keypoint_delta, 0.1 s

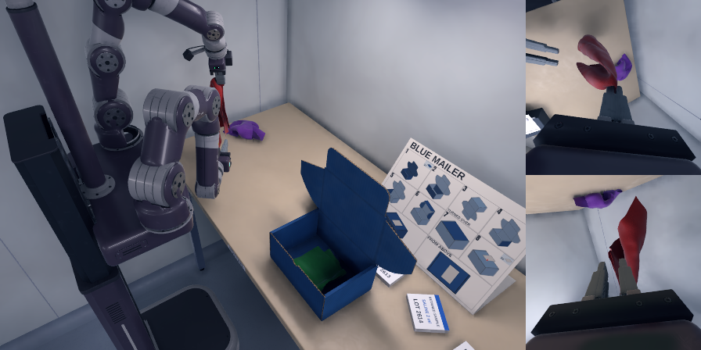R -166 785 1071, 10 0 99, -99 0 10, 22. L -157 596 1181, -2 93 37, -3 -37 93, 2. Base. Camera 951, -2 66 75, 100 3 0

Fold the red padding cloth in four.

R505500525501500500501500501 L500500500500498504501502496 B500500500
